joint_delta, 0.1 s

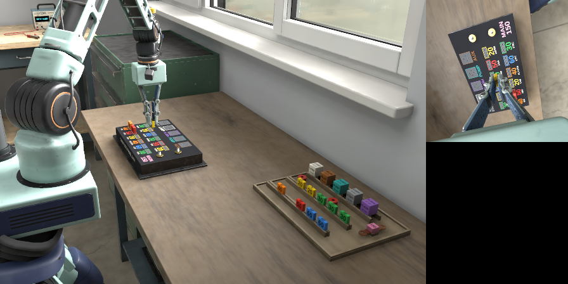R joints -41 37 12 96 -11 49 -32, 369 395 124, 0 -1 -100, -100 1 0, 8. Torso joints 370. Base. Camera -14 -897 645, 38 83 -41, 91 -42 0

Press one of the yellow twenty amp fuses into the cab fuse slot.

R453520503474498506547492 B500500500
